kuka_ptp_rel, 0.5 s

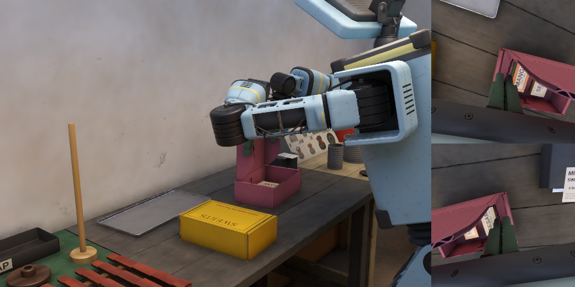R joints 103 33 -83 104 77 -91 68, 502 -127 182, 16 1 -99, 4 -100 0, 2. L joints 98 24 -77 103 71 -99 80, 487 76 180, 16 1 -99, 8 -100 0, 2. Torso joints 459. Base. Camera -306 1321 572, 58 -78 -24, -81 -59 -2

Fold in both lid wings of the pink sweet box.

R: PTP_REL {A1 -4.37, A2 4.80, A3 -6.19, A4 17.52, A5 -28.22, A6 5.34, A7 17.86}
R: GRIP(0.0)
L: PTP_REL {A1 -2.77, A2 1.99, A3 -8.89, A4 15.40, A5 -25.53, A6 1.56, A7 15.75}
L: GRIP(0.5)
